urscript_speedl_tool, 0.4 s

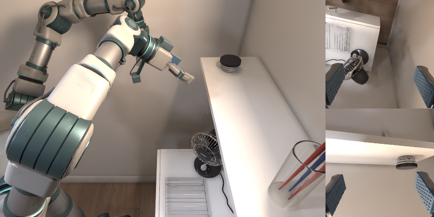R 61 366 558, 74 64 21, -28 1 96, 96. L -105 449 784, -1 100 0, -16 0 99, 96. Base. Camera 1888, -1 68 73, 100 2 0

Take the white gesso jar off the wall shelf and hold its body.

speedl(in_tool([-0.029, 0.161, 0.171, 0.10, -0.85, 0.06]), a=5) # right
rq_move(0) # right
speedl(in_tool([-0.132, 0.106, 0.169, -0.01, 0.01, 0.24]), a=5) # left
rq_move(0) # left
set_base([0.000, 0.000, 0.000])
